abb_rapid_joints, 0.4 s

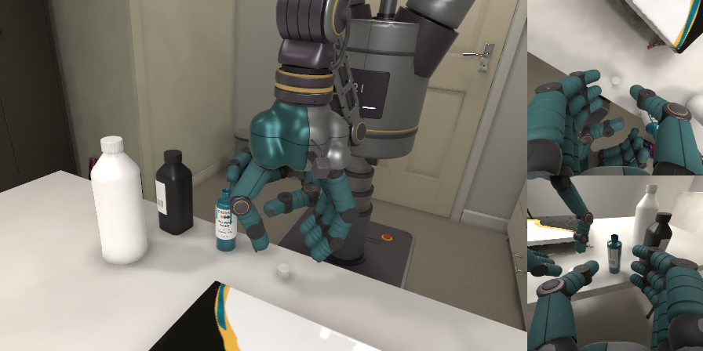R joints -9 92 1 109 28 -103 79, 712 -64 844, 94 -26 -21, -26 -96 1, 71, tips 0 -51 232, 37 48 235, 0 48 235, -37 49 235. L joints -21 74 -26 71 8 41 132, 809 52 847, 1 0 -100, 60 -80 0, 63, tips 0 48 232, 37 -43 235, 0 -43 235, -37 -43 235. Torso joints 215. Camera 1301 235 1199, -82 -39 -42, -46 89 6
T_ROB_R: MoveAbsJ [-8.7,92.1,0.7,109.3,27.9,-103.4,79.1], vmax, fine, tool0;
T_ROB_R: g_MoveTo 71.4;
T_ROB_R: Set_thumb [0.0,-51.4,232.0];
T_ROB_R: Set_index [36.8,48.4,235.0];
T_ROB_R: Set_middle [0.0,48.3,235.0];
T_ROB_R: Set_ring [-36.8,48.9,235.0];
T_ROB_L: MoveAbsJ [-20.9,73.8,-26.3,70.8,8.4,41.3,132.1], vmax, fine, tool0;
T_ROB_L: g_MoveTo 63.0;
T_ROB_L: Set_thumb [0.0,48.0,232.2];
T_ROB_L: Set_index [36.8,-43.4,234.8];
T_ROB_L: Set_middle [0.0,-43.4,234.8];
T_ROB_L: Set_ring [-36.8,-43.4,234.8];
Set_torso [214.8];

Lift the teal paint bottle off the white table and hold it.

T_ROB_R: MoveAbsJ [-8.1,94.9,-1.3,103.2,26.0,-102.6,79.0], vmax, fine, tool0;
T_ROB_R: g_MoveTo 63.4;
T_ROB_R: Set_thumb [0.0,-46.6,231.4];
T_ROB_R: Set_index [36.9,43.4,234.5];
T_ROB_R: Set_middle [0.0,43.9,234.7];
T_ROB_R: Set_ring [-36.9,43.9,234.5];
T_ROB_L: MoveAbsJ [-20.2,75.7,-26.2,69.7,8.7,40.3,132.1], vmax, fine, tool0;
T_ROB_L: g_MoveTo 47.5;
T_ROB_L: Set_thumb [0.0,39.5,232.0];
T_ROB_L: Set_index [36.9,-36.2,234.4];
T_ROB_L: Set_middle [0.0,-36.2,234.4];
T_ROB_L: Set_ring [-36.9,-36.2,234.4];
